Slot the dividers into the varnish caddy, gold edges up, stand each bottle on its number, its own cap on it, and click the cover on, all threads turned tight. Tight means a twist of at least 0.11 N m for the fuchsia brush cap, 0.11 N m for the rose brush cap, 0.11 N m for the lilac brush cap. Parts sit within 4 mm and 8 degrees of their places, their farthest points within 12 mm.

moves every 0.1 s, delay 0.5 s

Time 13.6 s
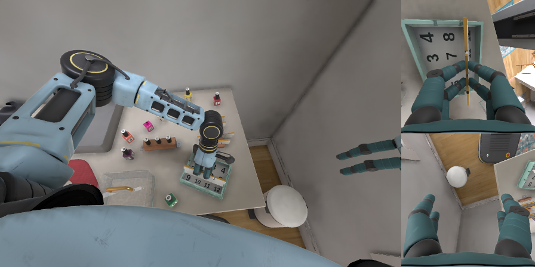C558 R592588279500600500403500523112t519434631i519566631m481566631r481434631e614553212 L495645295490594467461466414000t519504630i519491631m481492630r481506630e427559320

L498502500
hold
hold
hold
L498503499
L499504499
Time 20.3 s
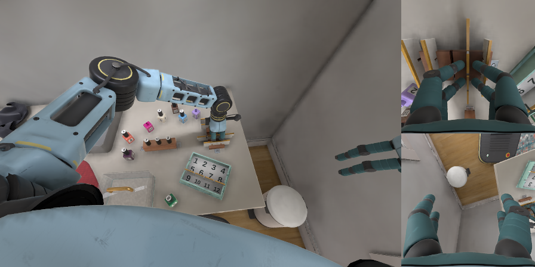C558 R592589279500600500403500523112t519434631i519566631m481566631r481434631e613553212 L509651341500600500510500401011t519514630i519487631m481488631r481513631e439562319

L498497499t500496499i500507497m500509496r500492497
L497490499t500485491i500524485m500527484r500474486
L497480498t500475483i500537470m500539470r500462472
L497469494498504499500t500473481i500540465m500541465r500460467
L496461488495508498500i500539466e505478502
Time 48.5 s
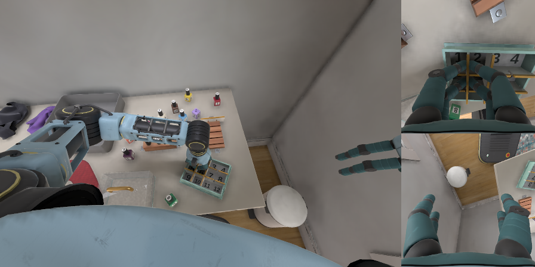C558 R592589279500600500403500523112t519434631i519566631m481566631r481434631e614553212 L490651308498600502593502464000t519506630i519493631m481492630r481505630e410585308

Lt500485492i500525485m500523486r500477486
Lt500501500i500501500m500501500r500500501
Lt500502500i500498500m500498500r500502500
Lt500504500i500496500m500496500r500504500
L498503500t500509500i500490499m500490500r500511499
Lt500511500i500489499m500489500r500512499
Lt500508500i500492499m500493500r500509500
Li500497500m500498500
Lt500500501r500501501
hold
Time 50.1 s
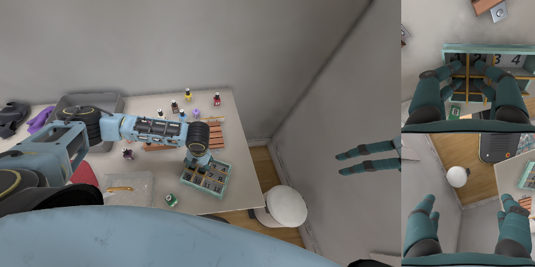C558 R592589279500600500403500523112t519434631i519566631m481566631r481434631e614553212 L490652308498600502593502464021t519519631i519481631m481481630r481519631e410586308

L503484526499560500500e523478517
L504487530500564500500
L505490532500565500500
L505492533500566500500
L505494534500566499500
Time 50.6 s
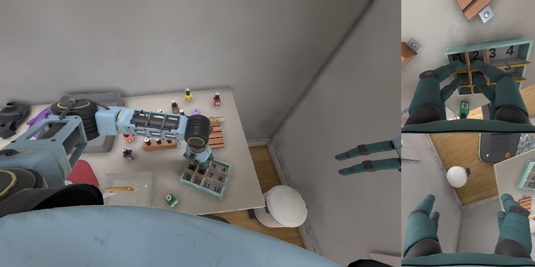C558 R592589279500600500403500523112t519434631i519566631m481566631r481434631e614553212 L490645309499600502582503443021t519518631i519481631m481481631r481519631e410581310

L504496534500566499500e527486511
L505497534500566500500e529485511
L505497534500566500500
L505497534500566500500
L505497534500566500500
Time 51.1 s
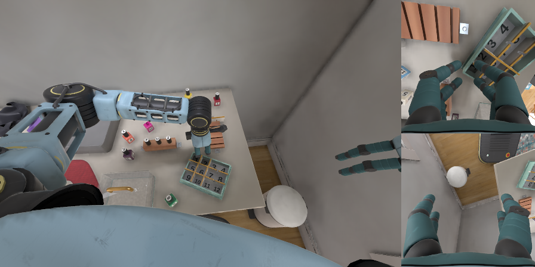C558 R592589279500600500403500523112t519434631i519566631m481566631r481434631e614553212 L492639321500600502511502401021t519518631i519481631m481481631r481519631e412573314

L505497534500566500500
L505498534500566500500
L505498534501566500500e538493506
L505499534501566500500e539493505
L505500534501566500500e542494504
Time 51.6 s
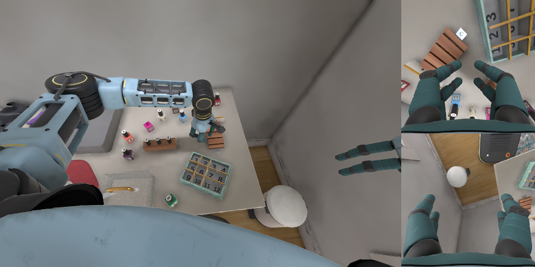C558 R592589279500600500403500523112t519434631i519566631m481566631r481434631e614553212 L495637334501600500429501430021t519518631i519481631m481481631r481519631e416568317

L505501534501566500500e543497502
L505504533501566500500e545499500
L505508532501566499500e547502498
L504512528501563499500
L502516521501558500500
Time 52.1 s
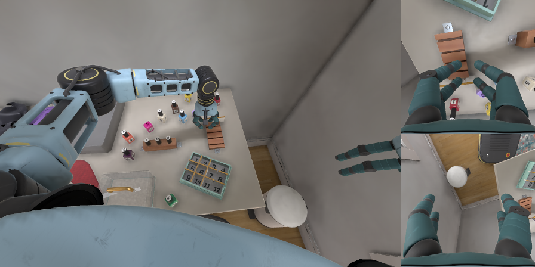C558 R592589279500600500403500523112t519434631i519566631m481566631r481434631e614553212 L498636348500600499401500513021t519518631i519481631m481481631r481519631e424566319

L500519513501546500500
L499520506501531500500
L499517502501518500500
L498511500
hold
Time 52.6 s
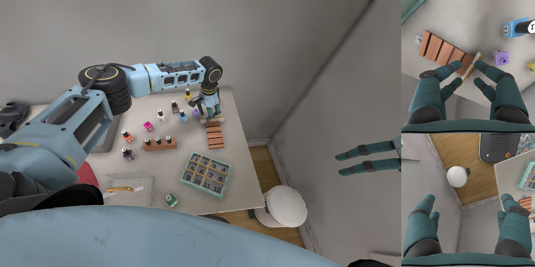C558 R592589279500600500403500523112t519434631i519566631m481566631r481434631e614553212 L500638362500600499448501585021t519518631i519481631m481481631r481519631e435566319

hold
hold
hold
hold
hold
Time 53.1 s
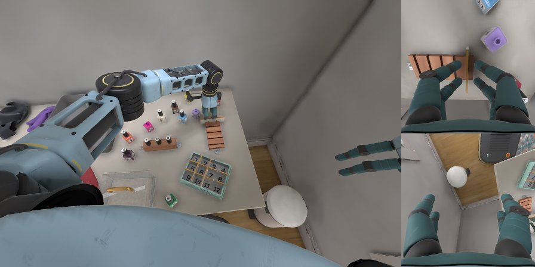C558 R592589279500600500403500523112t519434631i519566631m481566631r481434631e614553212 L501644366499600499489501599021t519518631i519481631m481481631r481519631e441569318

hold
hold
L498500497
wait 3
L497511497t500494500i500505500m500506500r500495500
L497521497
L497523497t500494500m500506500r500495500
L497518497t500494500i500505500m500506500r500495500
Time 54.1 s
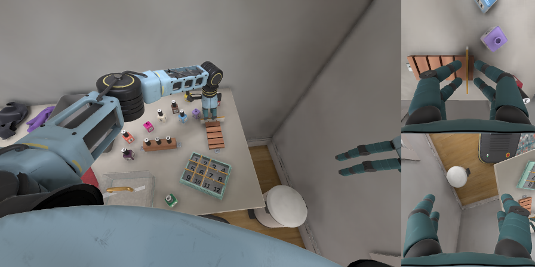C558 R592589279500600500403500523112t519434631i519566631m481566631r481434631e614553212 L501645365499600500490500599021t519518631i519481631m481481631r481519631e441569318

Lt500494500i500505500m500506500r500495500
Lt500494500m500506500r500495500
L498502498t500495500i500505500m500506500r500495500
Lt500499499i500505500m500501499r500495500
Lt500498499i500501500m500503499
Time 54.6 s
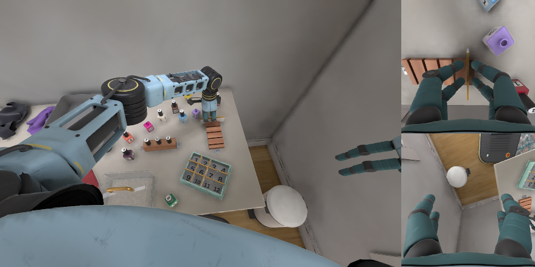C558 R592589279500600500403500523112t519434631i519566631m481566631r481434631e614553212 L501650365499600499490501599010t519512631i519486631m481487631r481514631e442572317

Lt500486493i500517491m500520489r500483491
L498500498t500475485i500532478m500535476r500468477
L498497498t500469478i500541465m500543463r500460464
L498489498i500540466r500461466
L498479497500499499500
L498468492500495499500t500471480r500462467e499480506
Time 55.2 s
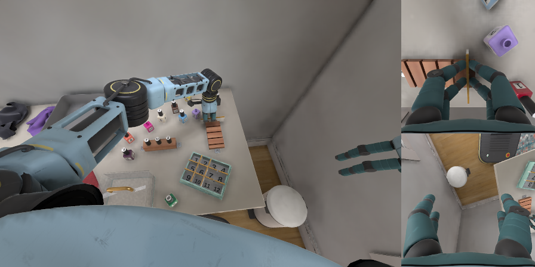C558 R592589279500600500403500523112t519434631i519566631m481566631r481434631e614553212 L501652365499600500490500599001t519507632i519490632m481491632r481508632e443573316

L498460483500489499500
L499462467500483500500
L499469452500478500500
L500478440500476500500
L500485434499474500500
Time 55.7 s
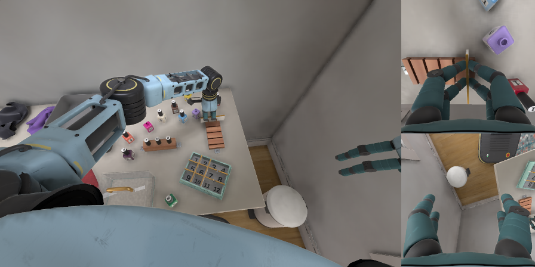C558 R592589279500600500403500523112t519434631i519566631m481566631r481434631e613553212 L501648365500600500489500599000t519505630i519492630m481493631r481506630e442572317

L500490431499474500500
L500492430499473500500e504496501
L501494429499473500500
L501494429499473500500
L500495430498473500500
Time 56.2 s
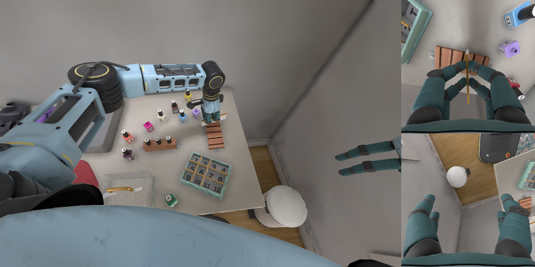C558 R592589279500600500403500523112t519434631i519566631m481566631r481434631e614553212 L502635350500600501465499594000t519505630i519492630m481493631r481506630e429564319

L500496430498473500500
L500499430499473500500
L500503432499474500500
L500512440499476500500
L500520452499479500500e536517497
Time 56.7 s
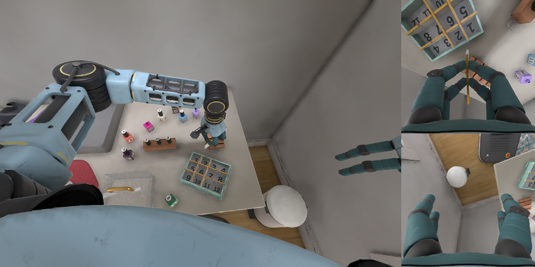C558 R592589279500600500403500523112t519434631i519566631m481566631r481434631e614553212 L503631322500600501434499575000t519505630i519492630m481493631r481506630e423563319

L499523469499485500500
L498523483499491500500
L498516493
hold
hold
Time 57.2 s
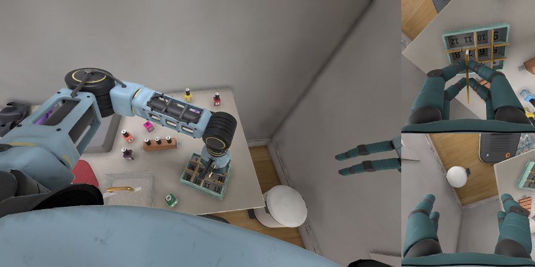C558 R592589279500600500403500523112t519434631i519566631m481566631r481434631e614553212 L504632296500600501412499547000t519505630i519492630m481493631r481506630e426567319

hold
L498502500t499472481i500540466
hold
hold
hold
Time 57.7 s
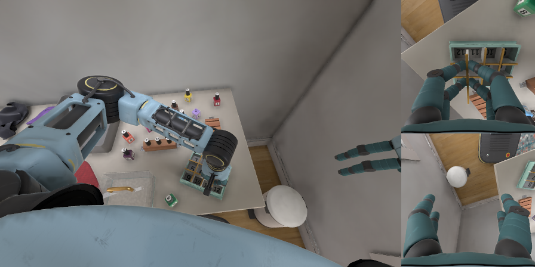C558 R592589279500600500403500523112t519434631i519566631m481566631r481434631e614553212 L504639290500600500407500538000t519505630i519492630m481493631r481506630e429572318

hold
L497502501
L497502502
hold
hold
L498501500
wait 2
L498504500500501499500
L498508501499503498500
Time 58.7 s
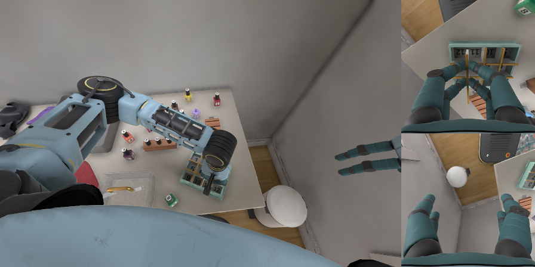C558 R592589279500600500403500523112t519434631i519566631m481566631r481434631e614553212 L504639291500600500407500538000t518505630i519492630m481493631r481506630e428572318

L498510501
L497510501
L497510500
L498511500
L498511500
L498511500
L498512500
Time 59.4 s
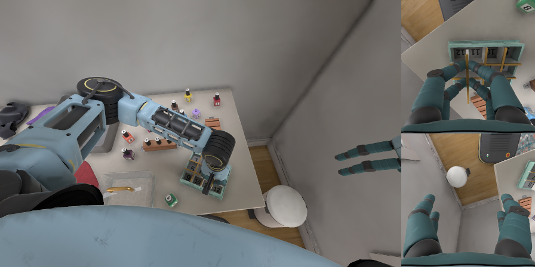C558 R592589279500600500403500523112t519434631i519566631m481566631r481434631e614553212 L504641291501600499408501540000t518505630i519492630m481493631r481506630e428572318

L498512500
L498512500
L498511500t500473482i500540465r500461466
L498508500
hold
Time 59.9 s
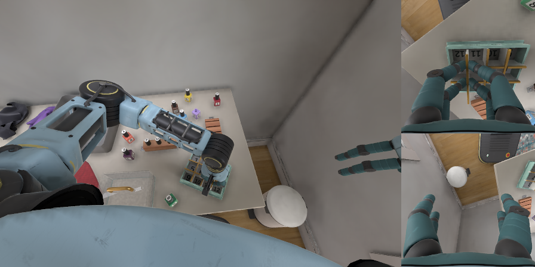C558 R592589279500600500403500523112t519434631i519566631m481566631r481434631e614553212 L504645291501600499408502540000t518505630i519492630m481493631r481506630e428574317

hold
hold
hold
L497504500500500499500
L497507500
